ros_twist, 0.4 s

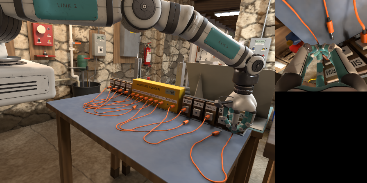R 707 -414 803, 14 1 -99, 99 5 14, 7, tips 0 -16 149, 8 -8 145, 9 3 144, -9 2 143, -7 -8 144. Base. Camera 5 -519 1074, 72 65 -24, 68 -74 6

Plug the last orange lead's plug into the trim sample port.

twist: {linear: {x: -0.037, y: -0.005, z: -0.010}, angular: {x: 0.00, y: 0.00, z: 0.00}}
gripper: {position: 0.042}
thumb: {thumb_x: 0.000, thumb_y: -0.065, thumb_z: 0.010}
index: {index_x: 0.066, index_y: -0.025, index_z: 0.016}
middle: {middle_x: 0.047, middle_y: 0.056, middle_z: 0.016}
ring: {ring_x: -0.044, ring_y: 0.055, ring_z: 0.015}
little: {little_x: -0.065, little_y: -0.023, little_z: 0.014}
cmd_vel: {linear: {x: 0.002, y: 0.000}, angular: {z: 0.004}}
